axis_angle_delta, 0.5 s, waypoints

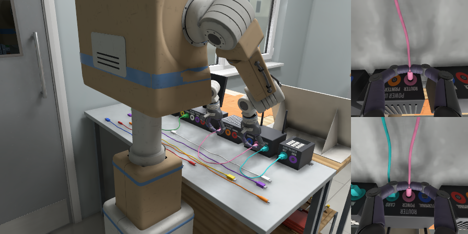R 476 -109 833, 29 0 -96, 0 100 0, 1, tips 0 -10 130, 0 8 131. L 475 95 833, 25 0 -97, 0 100 0, 1, tips 0 10 129, 0 -8 130. Base. Camera -464 -679 1373, 61 70 -36, 76 -65 2

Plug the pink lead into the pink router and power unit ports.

right position: 0.6 0.0 -0.1; rotation: -0.30 0.76 -0.58 0.1; gripper: 0.0; thumb: 0.0 0.6 -0.3; index: 0.0 -0.9 -0.5
left position: 0.4 0.0 -0.1; rotation: -0.75 -0.38 -0.54 0.2; gripper: 0.0; thumb: 0.0 -0.4 -0.3; index: 0.0 0.8 -0.4
base: 0.0 0.0 0.0
